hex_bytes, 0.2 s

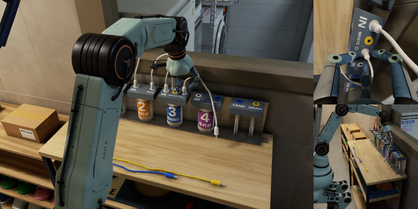R 72 535 883, 15 96 22, 54 -27 80, 35, tips 0 -25 147, 22 12 147, -24 13 147. Base. Camera 718, -3 57 82, 100 5 0

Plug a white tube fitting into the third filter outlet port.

7C371B6FB7DE80A7E6BE9800800800800800800800800800800800800
